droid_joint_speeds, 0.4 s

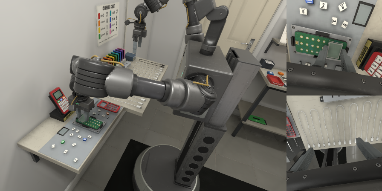R joints 162 12 -147 120 -30 47 -173, 421 -179 277, 0 0 -100, 0 -100 0, 110. L joints 108 29 -120 94 -68 14 57, 560 262 33, 0 0 -100, 99 -11 0, 33. Torso joints 673. Base. Camera 208 790 645, 10 -80 -59, -97 -22 14

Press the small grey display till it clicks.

[0.00, 0.00, 0.00, 0.00, 0.00, 0.00, 0.00, 0.00, 0.00, 0.00, 0.00, 0.00, 0.00, 0.00, 0.00, 0.56, 0.000, 0.000, 0.000, 0.000]
